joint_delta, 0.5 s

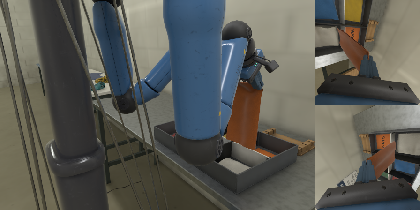R joints -26 -3 141 -10 -95 -75, 464 -72 345, 68 14 -72, -72 -4 -69, 3. L joints -33 -1 138 -13 -94 -65, 460 28 344, 68 -18 -71, 73 4 68, 3. Torso joints 815. Base. Camera -193 -548 512, 48 83 -29, 86 -51 -5

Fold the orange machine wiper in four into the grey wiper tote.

R502500500502500499497 L499501499500499500498 B500500500
